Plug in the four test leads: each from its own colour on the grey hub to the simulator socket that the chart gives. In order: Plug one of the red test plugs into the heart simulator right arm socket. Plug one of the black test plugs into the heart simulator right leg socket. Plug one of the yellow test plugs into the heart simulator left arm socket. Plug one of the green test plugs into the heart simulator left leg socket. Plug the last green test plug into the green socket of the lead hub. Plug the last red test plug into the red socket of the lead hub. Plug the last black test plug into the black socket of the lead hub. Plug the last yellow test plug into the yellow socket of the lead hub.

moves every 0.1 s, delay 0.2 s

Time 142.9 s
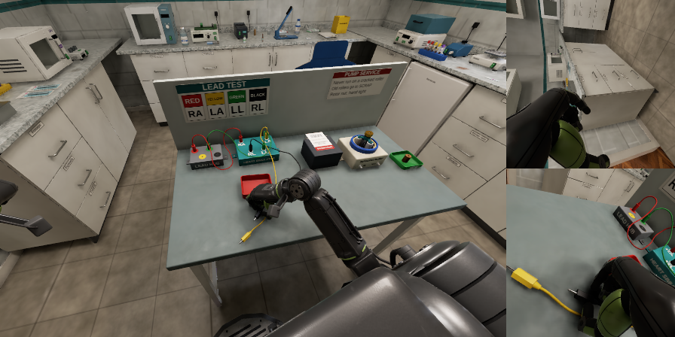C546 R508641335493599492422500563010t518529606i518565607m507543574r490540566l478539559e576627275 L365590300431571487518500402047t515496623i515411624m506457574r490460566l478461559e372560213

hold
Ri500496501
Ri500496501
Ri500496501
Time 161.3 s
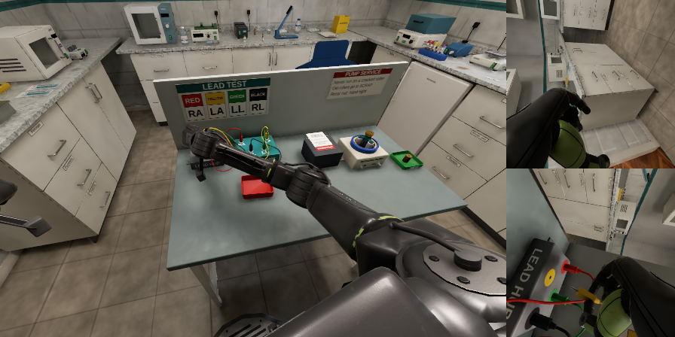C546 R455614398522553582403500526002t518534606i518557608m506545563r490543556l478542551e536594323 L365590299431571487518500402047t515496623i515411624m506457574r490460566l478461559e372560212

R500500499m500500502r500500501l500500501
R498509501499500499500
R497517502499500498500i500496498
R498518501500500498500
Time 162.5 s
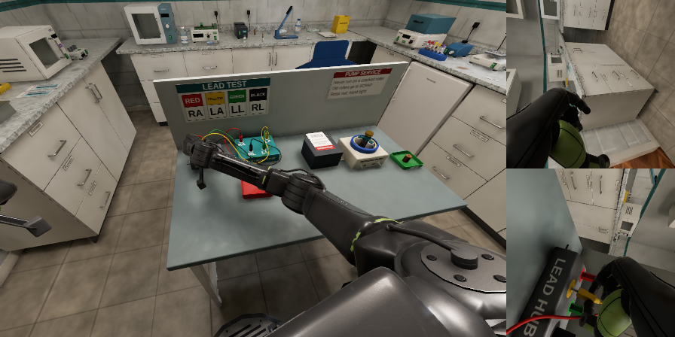C546 R454624398523553582403503525003t518533606i518558608m506545564r490543557l478542552e533597321 L365590299431571487518500402047t515496623i515411624m506457574r490460566l478461559e372560212

R499500493
R500501495
R501502498t500503498m500499501r500499501l501499501
Ri501495498m500499500l501500500
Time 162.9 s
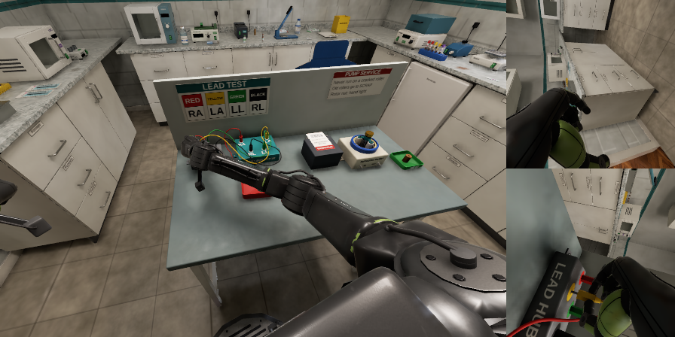C546 R453624396523553582403503525003t518533606i518558608m506545564r490543557l478542552e533598320 L365590299431571487518500402047t515496623i515411624m506457574r490460566l478461559e372560212

Rm500500499r500500499
Rt500502498i500497498
Rt501503498i501496498r500501499
Ri501495498
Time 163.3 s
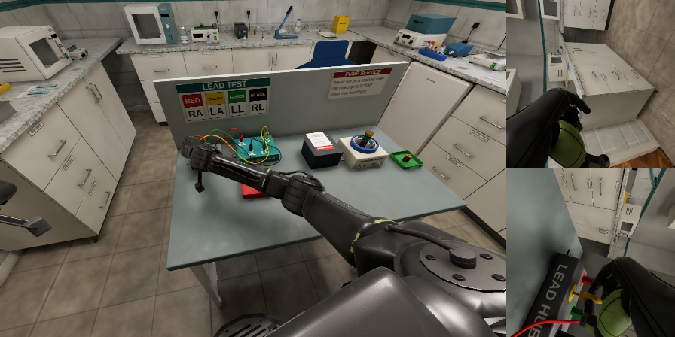C546 R453624396523553582403503525002t517534606i518558608m506544564r490542557l479541552e533598320 L365590299431571487518500402047t515496623i515411624m506457574r490460566l478461559e372560212

R502500500t501504497i501494497l500500499
R502501500t501506496i502493496m500500499
R502502500t501508496i502491495
R502503499t501509495i502490494r499500499
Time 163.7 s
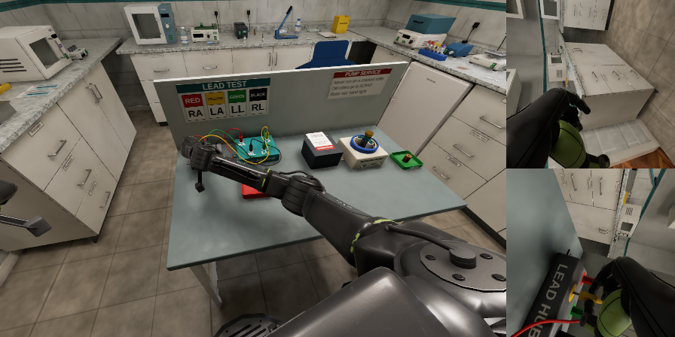C546 R453624396523553582403503525002t517534606i518558608m506545564r490543557l478542551e533598320 L365590299431571487518500402047t515496623i515411624m506457574r490460566l478461559e372560213

R502504499t501510494i501488493
R503505499t502511493i502487492
Rt503512493
R502504500
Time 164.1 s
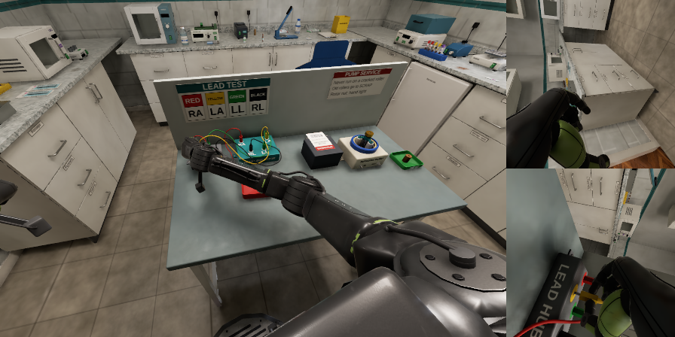C546 R453625396523553582403503525002t516534606i518558608m506545563r490543556l478542551e533598320 L365590299431571487518500402047t515496623i515411624m506457574r490460566l478461559e372560213

hold
hold
hold
Rt504519488i503481486
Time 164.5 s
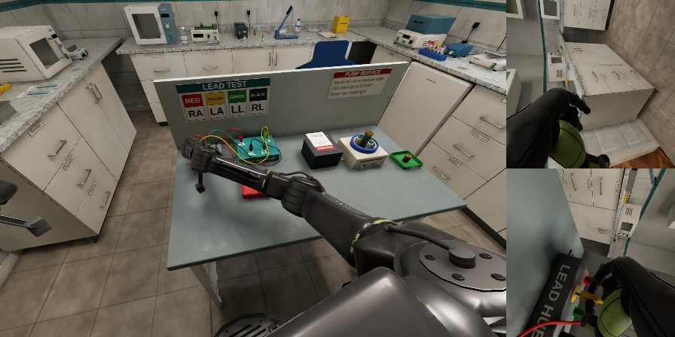C546 R453625396523553582403502525002t516534606i520558608m506545563r489543556l478542551e533599320 L365590300431571487518500402047t515496623i515411624m506457574r490460566l478461559e372560213

R503503499t505524484i504476482
Rt505524483
R502503500t506526482i506475482
Rt506526481
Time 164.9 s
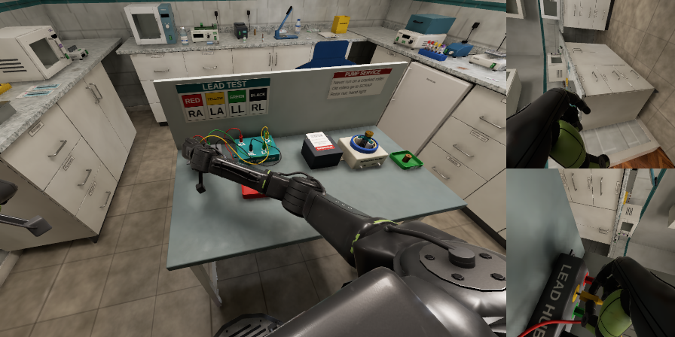C546 R453626396523553582403503525002t516534607i518558608m506545563r489543556l478542551e533599320 L365590300431571487518500402047t515496623i515411624m506457574r490460566l478461559e372560213

R502503500t506526480
R503504501
R503506500
R503508500
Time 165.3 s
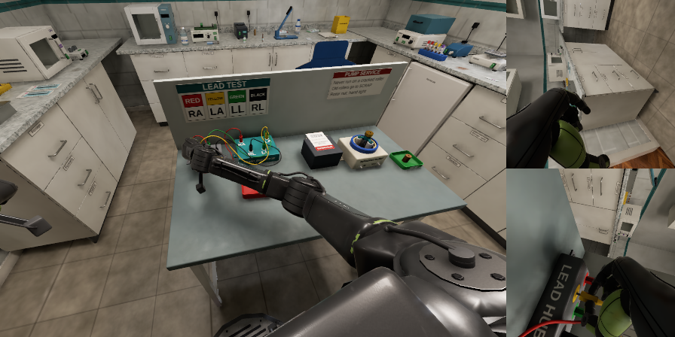C546 R453626396523553582403502525002t516534607i518557608m506545563r489543556l478542551e533599320 L365590300431571487518500402047t515496623i515411624m506457574r490460566l478461559e372560213

R504510500
R504512500
R504514500
R505516500
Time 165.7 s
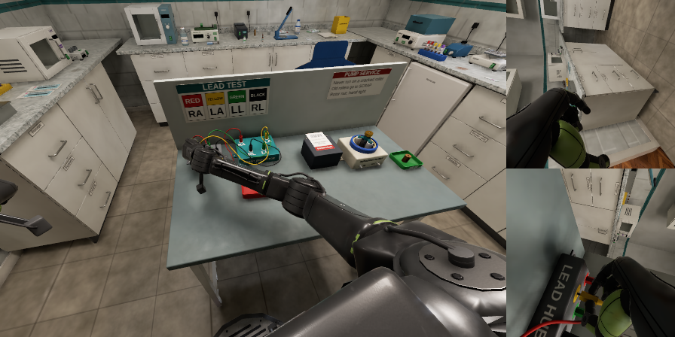C546 R453626397522552582403502525002t516534607i518558608m506545563r489543556l478542551e533599320 L365590300431571487518500402047t515496623i515411624m506457574r490460566l478461559e372560213

R505517500
hold
Rt507525481i506475481
R504509500
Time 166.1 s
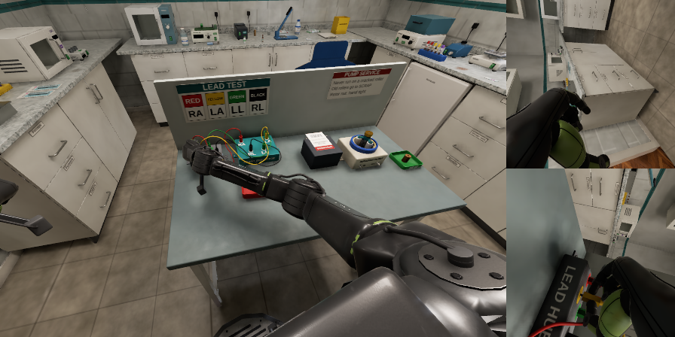C546 R453628397522552583403501525001t513535607i518558608m506545563r489543556l478542551e533600320 L365590300431571487518500402047t515496623i515411624m506457574r490460566l478461559e372560214

R503505501
R503500501
R502497501
hold
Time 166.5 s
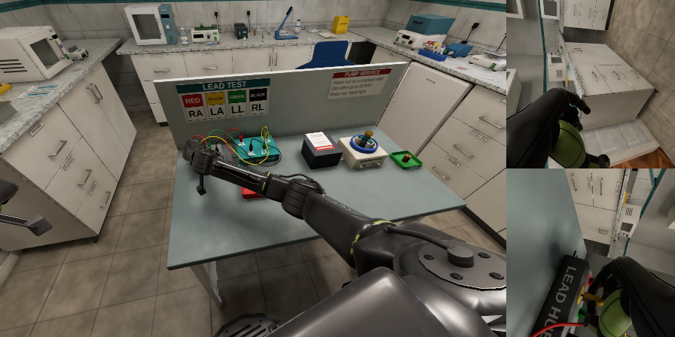C546 R453628396523553582403502525001t513535607i518558608m506545563r489543556l478542551e533600320 L365590300431571487518500402047t515496623i515411624m506457574r490460566l478461559e372560213

R502497501
hold
hold
hold
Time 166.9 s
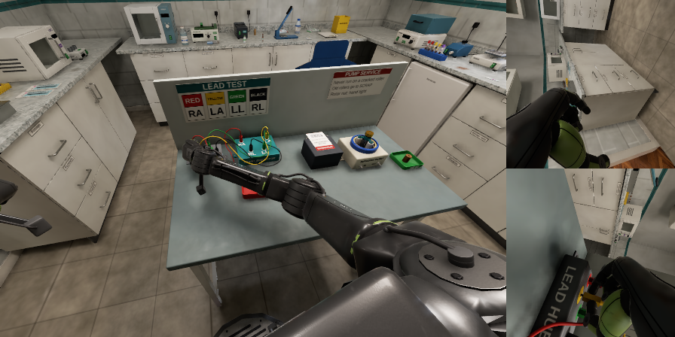C546 R453627396523553582403503525001t513535607i518558608m506545563r489543556l478542551e533600319 L365590299431571487518500402047t515496623i515411624m506457574r490460566l478461559e372560213

hold
R502498501
hold
R502499501
hold
R502501501
R502503501
R503506501
R503509501
R504512500
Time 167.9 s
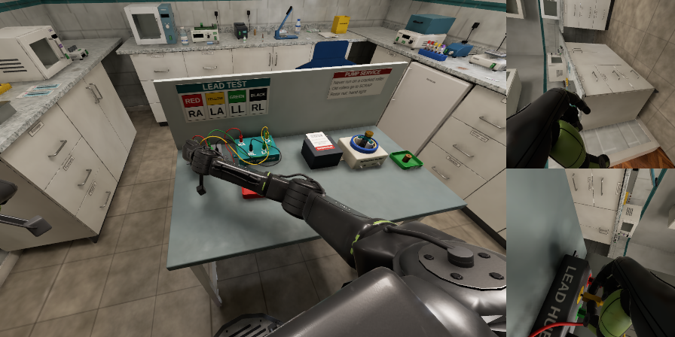C546 R453627396523552582403502525001t513535607i518558608m506545563r489543556l478542551e533600319 L365590300431571487518500402047t515496623i515411624m506457574r490460566l478461559e372560213

R505515500
R505518500
R506521500
R506523501
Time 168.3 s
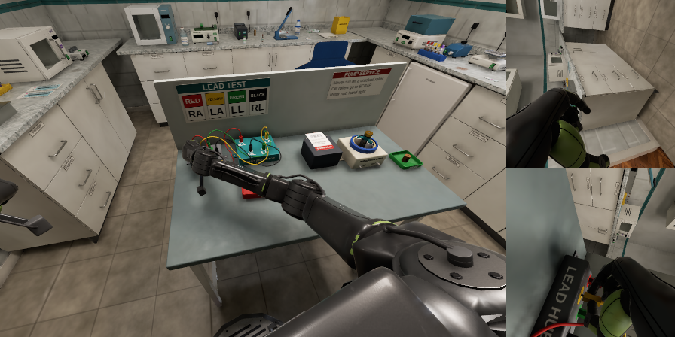C546 R453628397522552583403501525001t513535606i518558608m506545563r489543556l478542551e533600320 L365590300431571487518500402047t515496623i515411624m506457574r490460566l478461559e372560214

R506523501
R507522501
R506518501
R504511502t510525483i506473480
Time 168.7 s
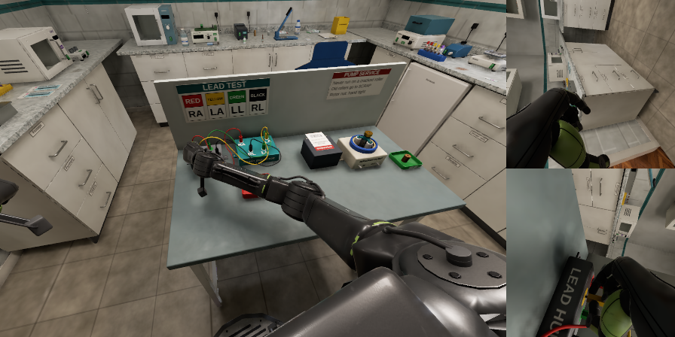C546 R453630397522552583403501525000t510536605i518558609m506545563r489543556l478542551e533601319 L365590300431571487518500402047t515496623i515411624m506457574r490460566l478461559e372560214

R503504502
R502498502e500494504
R502493502
R502493502
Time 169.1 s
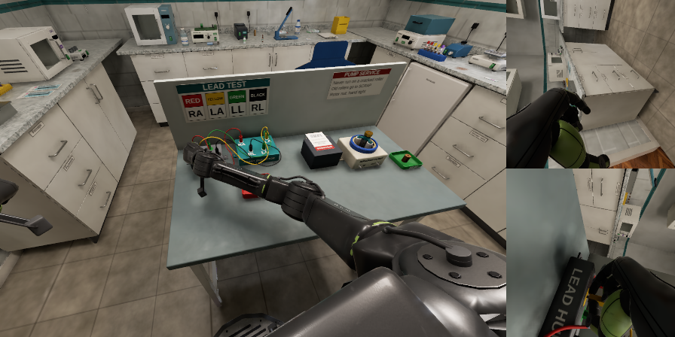C546 R453630396522553582403502525000t511536605i518558609m506545563r489543556l478542551e533601319 L365590300431571487518500402047t515496623i515411624m506457574r490460566l478461559e372560214

hold
hold
hold
R501496500t506520488i504478485
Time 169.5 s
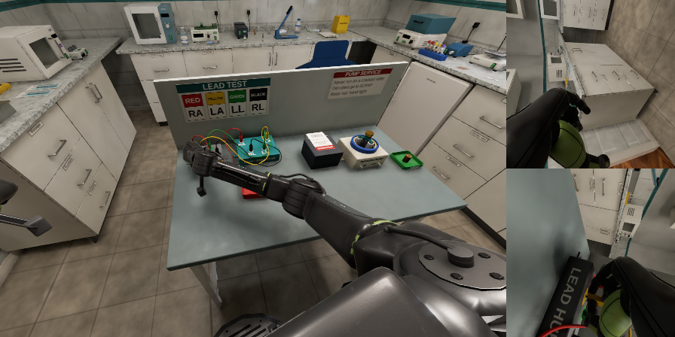C546 R454629395523553582403503525000t512536606i519558609m506545563r489543556l478542551e534600319 L365590299431571487518500402047t515496623i515411624m506457574r490460566l478461559e372560213

R501498499t502507497i501492496
Rt500499500i500501500
R501497500t500497500i500503499
R501491501t500495501i500505499
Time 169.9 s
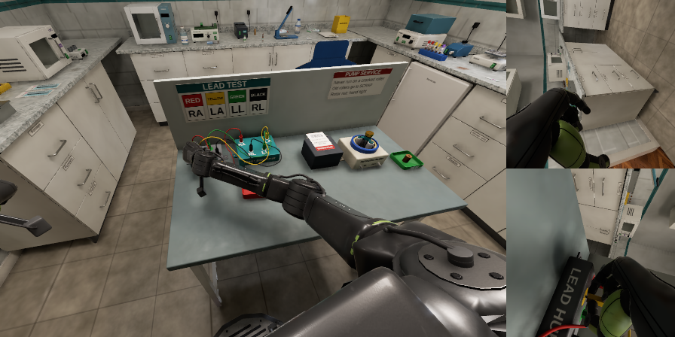C546 R453629395523553582403503525001t512535606i519558610m506545563r489543556l478542551e534600319 L365590299431571487518500402047t515496623i515411624m506457574r490460566l478461559e372560212

R501485502t502491502i499509499m500499505r500500503l500499504
R501488501t504493501i499507499m500498507r500499504l500499503
Rt504498499i499503499m500499508r501498507l501498506
Rt503502499m500500506r500499504l501499503
